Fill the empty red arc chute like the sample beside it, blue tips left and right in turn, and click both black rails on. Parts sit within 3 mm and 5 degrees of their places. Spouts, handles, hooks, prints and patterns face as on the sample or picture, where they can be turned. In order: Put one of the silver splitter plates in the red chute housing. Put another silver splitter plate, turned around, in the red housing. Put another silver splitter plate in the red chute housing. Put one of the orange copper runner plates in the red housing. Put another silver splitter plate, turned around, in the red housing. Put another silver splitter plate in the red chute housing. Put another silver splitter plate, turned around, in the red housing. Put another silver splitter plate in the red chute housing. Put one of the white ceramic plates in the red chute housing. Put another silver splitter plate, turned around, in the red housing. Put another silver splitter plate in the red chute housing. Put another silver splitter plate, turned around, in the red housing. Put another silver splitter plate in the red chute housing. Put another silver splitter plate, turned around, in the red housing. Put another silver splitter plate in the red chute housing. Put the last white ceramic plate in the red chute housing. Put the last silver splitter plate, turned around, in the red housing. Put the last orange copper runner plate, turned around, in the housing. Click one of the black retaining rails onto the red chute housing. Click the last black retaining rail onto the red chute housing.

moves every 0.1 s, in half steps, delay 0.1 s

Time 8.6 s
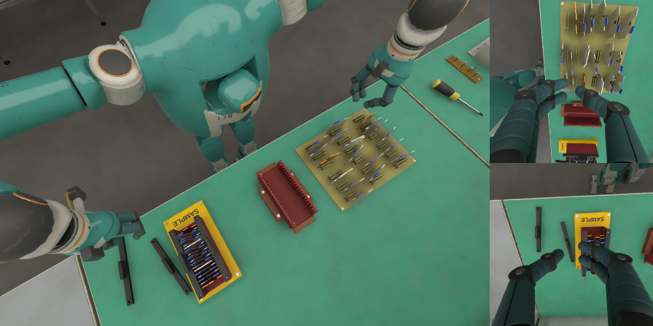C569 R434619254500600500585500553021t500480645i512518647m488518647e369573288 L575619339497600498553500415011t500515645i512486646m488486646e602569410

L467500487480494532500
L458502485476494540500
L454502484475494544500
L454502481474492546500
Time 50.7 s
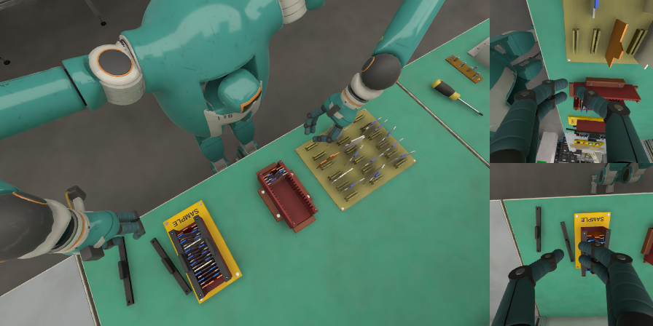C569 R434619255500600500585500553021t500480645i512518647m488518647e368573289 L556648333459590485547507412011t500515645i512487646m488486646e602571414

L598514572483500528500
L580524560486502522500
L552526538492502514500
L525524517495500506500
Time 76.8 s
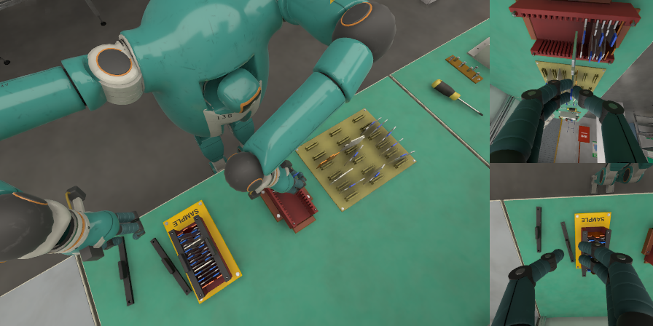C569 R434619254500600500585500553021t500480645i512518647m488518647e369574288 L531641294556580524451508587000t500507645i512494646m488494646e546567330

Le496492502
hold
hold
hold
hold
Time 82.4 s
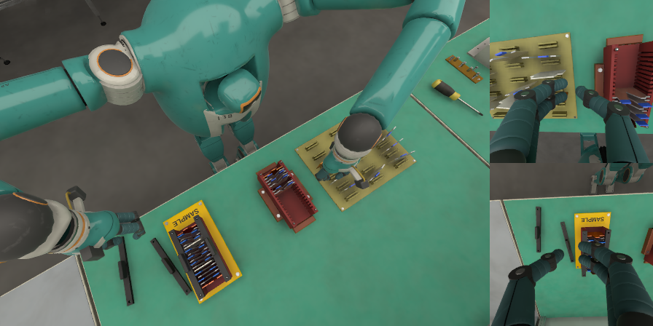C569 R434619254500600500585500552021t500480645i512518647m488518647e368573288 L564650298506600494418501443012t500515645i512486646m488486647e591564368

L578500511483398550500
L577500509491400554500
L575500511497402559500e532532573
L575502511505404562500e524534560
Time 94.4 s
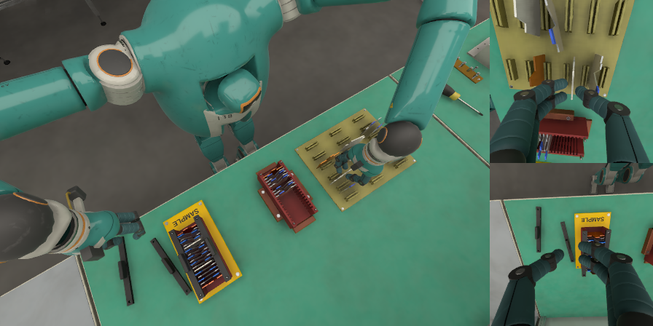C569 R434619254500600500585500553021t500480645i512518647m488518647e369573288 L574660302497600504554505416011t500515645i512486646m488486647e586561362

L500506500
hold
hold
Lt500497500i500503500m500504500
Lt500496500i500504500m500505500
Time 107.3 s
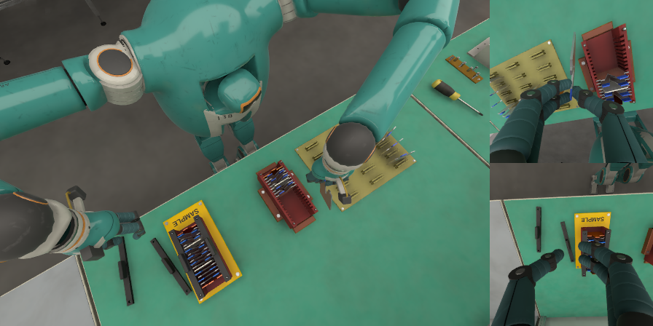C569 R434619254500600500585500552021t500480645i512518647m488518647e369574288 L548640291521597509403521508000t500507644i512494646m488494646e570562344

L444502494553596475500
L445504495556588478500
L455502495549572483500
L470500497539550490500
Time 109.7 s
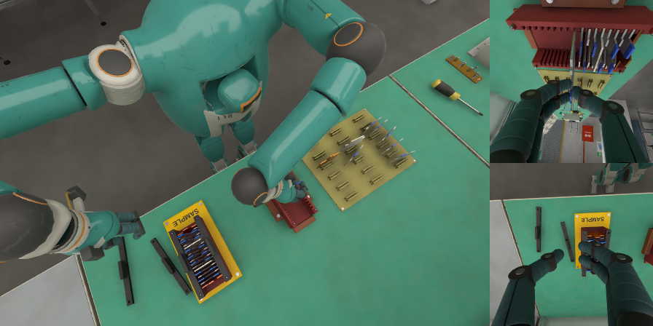C569 R434619254500600500585500553021t500480645i512518647m488518647e369573288 L534649290555580524452506588000t500507644i512494646m488494646e546574328

L498510499502500497500
L497512498502500497500
L497516498502500497500
L498520499
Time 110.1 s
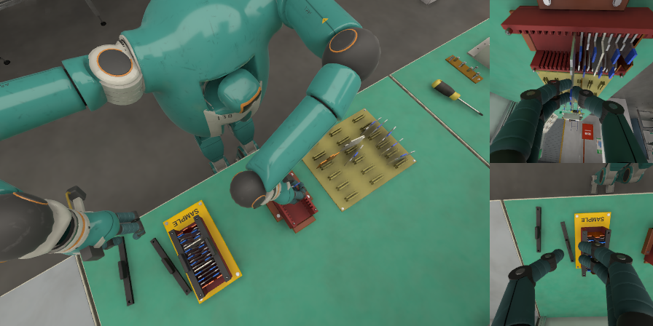C569 R434619254500600500585500552021t500480645i512518647m488518647e369573288 L533652290557578525452506588000t500507644i512494646m488494646e544576327

L498522499501500498500
L498522499
L498520499
L500512500e494502498
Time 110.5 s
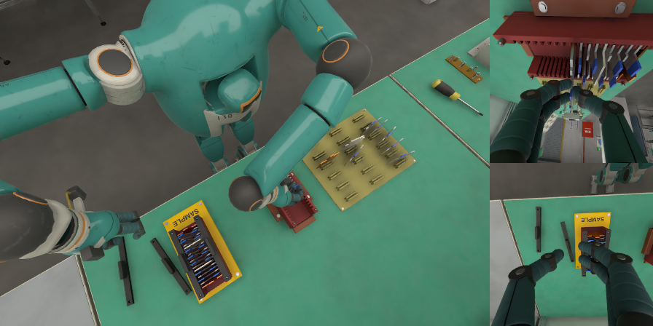C569 R434619254500600500585500553021t500480645i512518647m488518647e369573288 L533656290558577526452506588000t500507644i512494646m488494646e543580326

L500508500
hold
hold
hold
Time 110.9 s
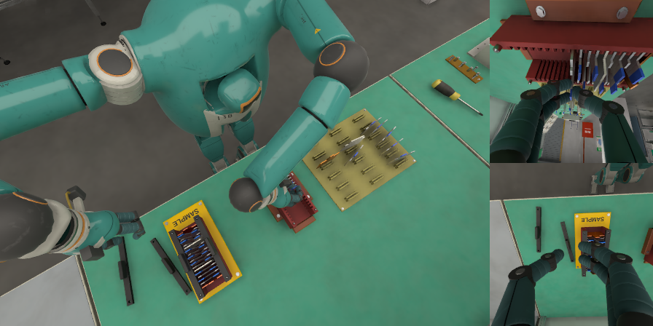C569 R434619254500600500585500552021t500480645i512518647m488518647e369573288 L533658290558578526453506588000t500507644i512494646m488494646e542580326

L500498500t500489495i500510496m500510496
Lt500499500i500501500m500501500
L500496500t500502500i500499500m500499500
L500496500t500502500i500497500m500497500
L500494500t500503499i500496499m500496499
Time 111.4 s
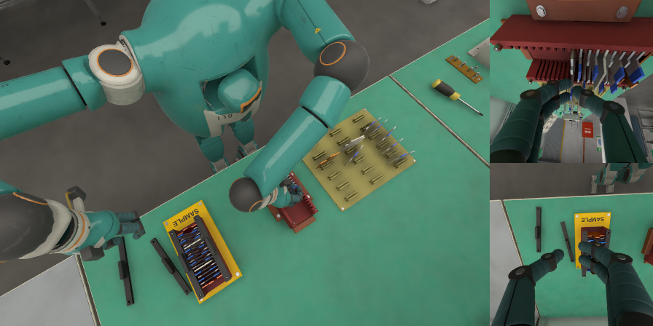C569 R434619254500600500585500553021t500480645i512518647m488518647e369573288 L533657289558578526453506588001t500510645i512492646m488492646e542579326

L500492500t500503499
L500482500i500497500m500496500
L500472500t500503501i500497501
L502462501498500499500m500497501
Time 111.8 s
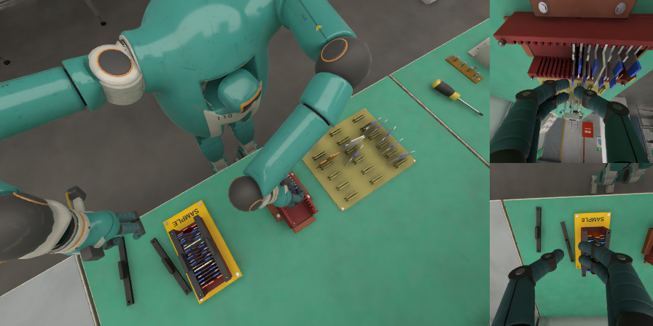C569 R434619254500600500585500553021t500480645i512518647m488518647e369573288 L533653289558578526453506588008t500513644i512488646m488488646e543577327

L505460504496496499500t500502501
L522472514482480504500i500499500
L543488526465462506500i500499500
L566496536449440510500
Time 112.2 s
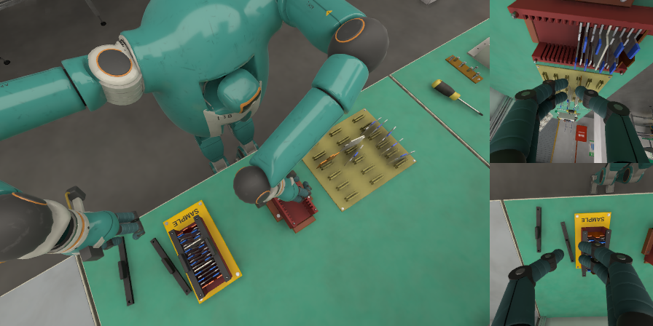C569 R434619254500600500585500553021t500480645i512518647m488518647e368573288 L538648292553582523440517578011t500515645i512487646m488486647e551570331

L584498545436420516500
L592498552437408522500e632458607
L592498554443404524500
L592496554449400529500
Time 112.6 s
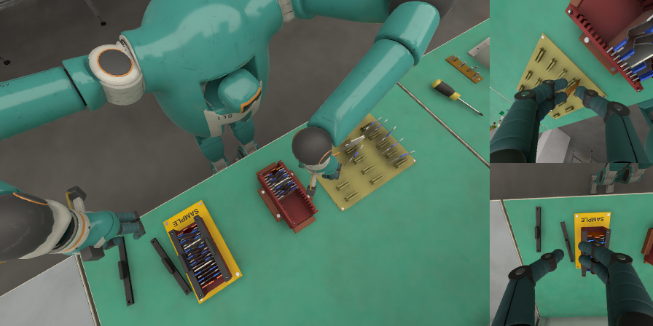C569 R434619254500600500585500553021t500480645i512518647m488518647e368573289 L556648303530595508405529513011t500515645i512486647m488486647e579561353

L590498553456398534500
L593500553463398537500e583514649
L596500553469396542500e564520652
L594498551479396547500e544524641
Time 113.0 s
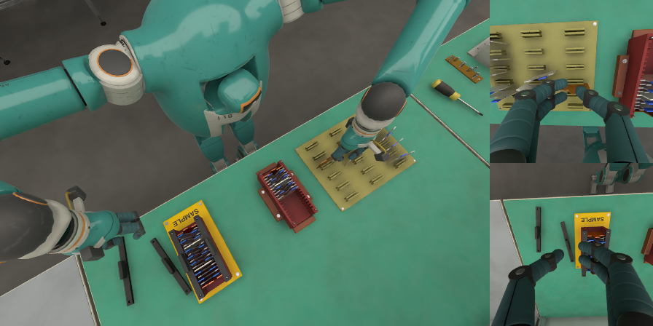C569 R434619254500600500585500553021t500480645i512518647m488518647e368573289 L576648314502600491422496437011t500515645i512486647m488486647e598564386

L593498550486398550500
L593502550494400553500
L594500551498402557500
L594500551506404561500
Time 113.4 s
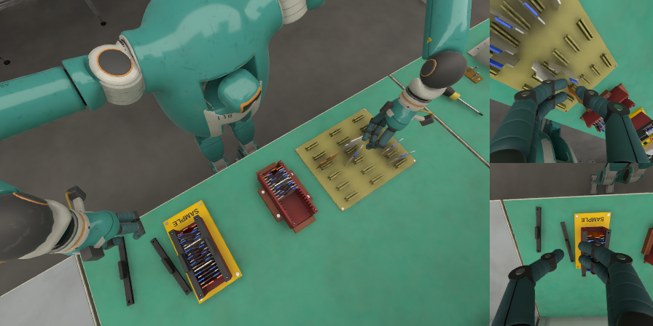C569 R434619254500600500585500552021t500480645i512518647m488518647e368573289 L596648326475594475495473404011t500515645i512486647m488486647e602571411

L592504552512410565500
L584516545516420564500
L573526540518432558500
L547528524512456540500
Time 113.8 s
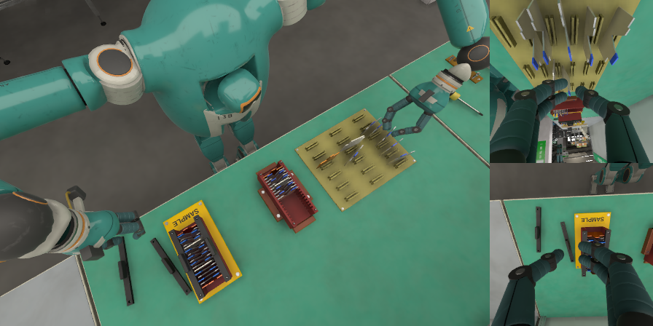C569 R434619254500600500585500552021t500480645i512518647m488518647e368573288 L614650336454580462560497420011t500515645i512486647m488486647e603577418

L524524511507478521500
L508514503504492508500
hold
hold
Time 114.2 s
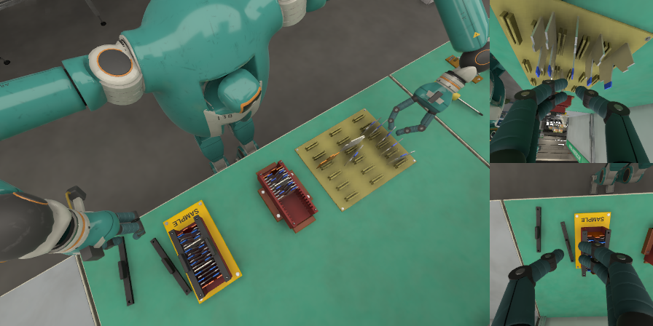C569 R434619254500600500585500552021t500480645i512518647m488518647e368573288 L617654338450576459568505427011t500515645i512486647m488486647e604579416

hold
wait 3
L500510503e499494494
L500522503e501500493
L500532500
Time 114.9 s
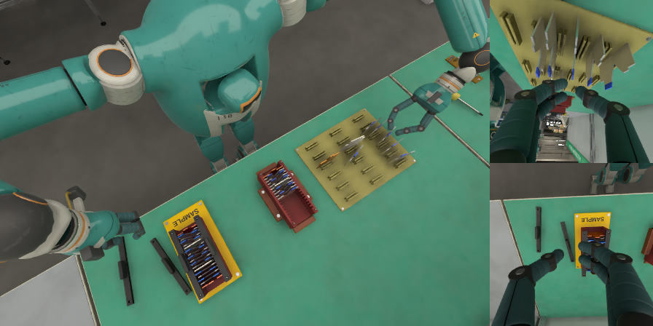C569 R434619254500600500585500553021t500480645i512518647m488518647e369573288 L617655338451577459568505427011t500515645i512486647m488486647e604579415

L500536500498500499500
L502530501
L499518502
L500508500
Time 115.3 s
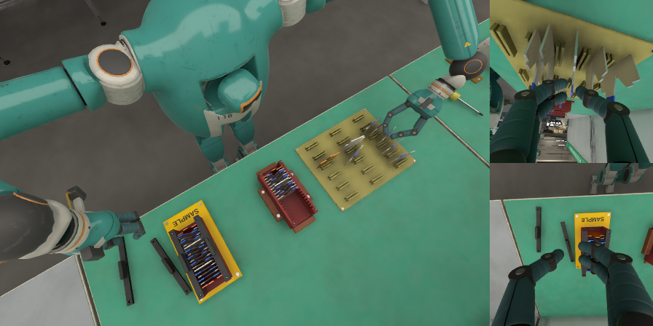C569 R434619254500600500585500553021t500480645i512518647m488518647e369573288 L617662338451577459568504427011t500515645i512486647m488486647e605582414

hold
hold
L500500500
Lt500496500i500504500m500504500
Lt500495500i500505500m500505500
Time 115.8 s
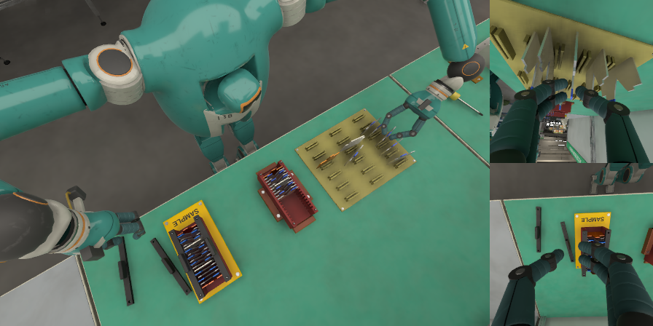C569 R434619254500600500585500553021t500480645i512518647m488518647e369573288 L617663338451577459568504427011t500514645i512487647m488487647e605582414

Lm500505500
Lt500495500i500505500m500505500
Lt500495500i500505500m500505500
Lt500495500i500505500m500505500
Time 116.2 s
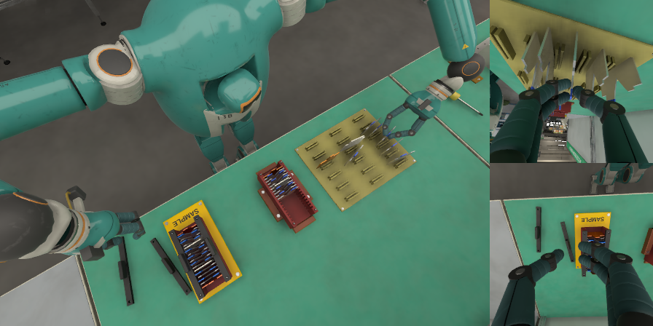C569 R434619254500600500585500553021t500480645i512518647m488518647e369573288 L617663338451577459568504427000t500509646i512492647m488492647e605582414

Lt500492496i500506497m500507497
Lt500483490i500513493m500514493
Lt500476485i500518490m500519489
Lt500477486
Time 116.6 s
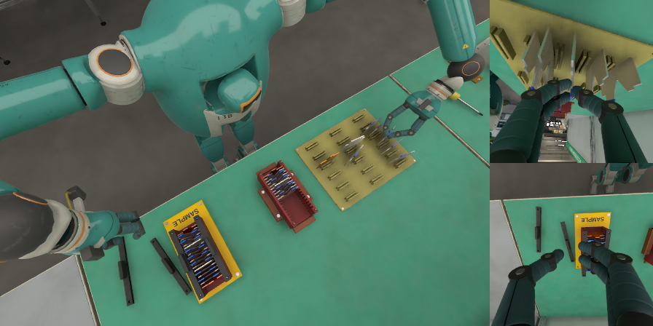C569 R434619254500600500585500553021t500480645i512518647m488518647e369573288 L617663338451577459568504427000t500507645i512493646m488494647e605582414

L500498500t500477486i500519490m500519490
L500488500
L500472500
L496442499
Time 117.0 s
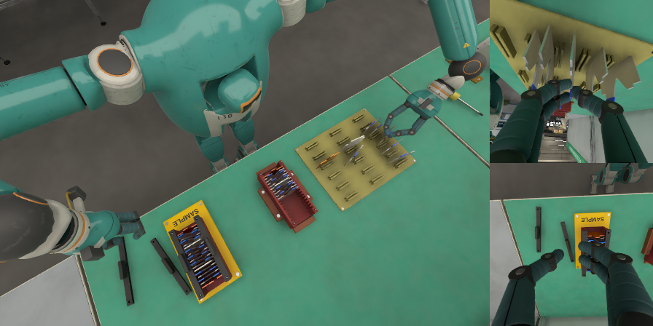C569 R434619254500600500585500553021t500480645i512518647m488518647e369573288 L617660338451577459568504427000t500507645i512493646m488494646e604581415

L488414493500502500500
L463414479501504498500
L436432462503506500500
L408460446503508500500
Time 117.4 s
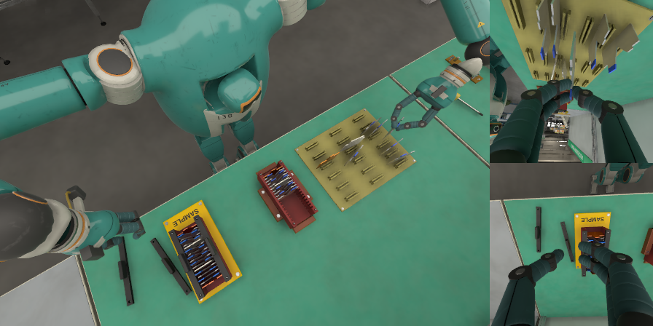C569 R434619255500600500585500553021t500480645i512518647m488518647e369573288 L609643334450577460566504425000t500507645i512493646m488494646e602575418

L393486436503508500500e500482467
L385496430503510500500e500478452
L383498429503510500500
L385500433503508500500
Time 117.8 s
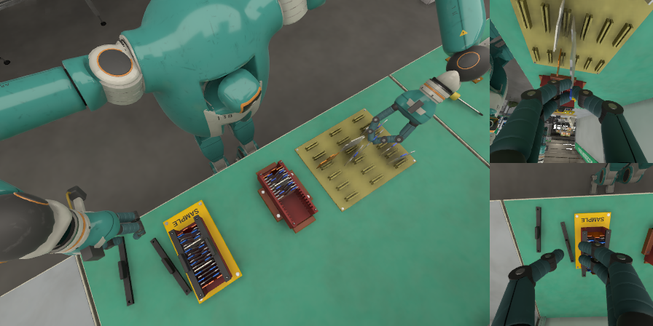C569 R434619254500600500585500552021t500480645i512518647m488518647e369573288 L585641318448578466561506421000t500507645i512493646m488494646e603571408

L384500431501508498500
L385498430501510498500
L385500430503510500500e481482404
L385500430502508501500e471480398
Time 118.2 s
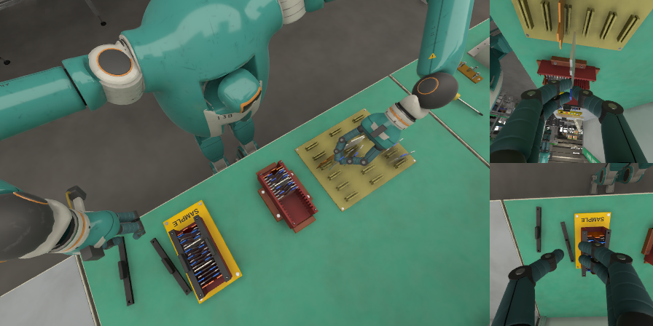C569 R434619254500600500585500552021t500480645i512518647m488518647e369573288 L559641303447580471555507417000t500507645i512493646m488494646e600568389

L385500430502508501500
L389498434502508501500
L397500440503508500500
L425500454500506500500
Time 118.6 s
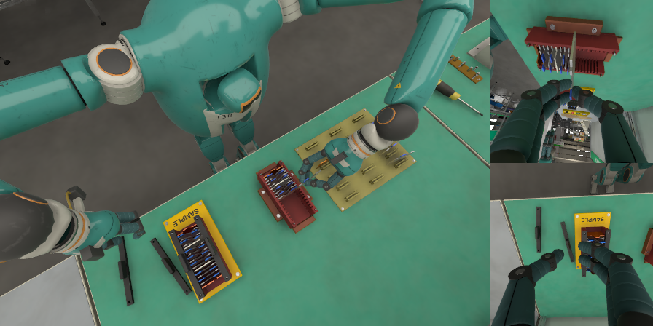C569 R434619254500600500585500553021t500480645i512518647m488518647e369573288 L535641288445580476550509414000t500507645i512493646m488494646e591566367

L454500471
L480500490500500500500
hold
L500500500
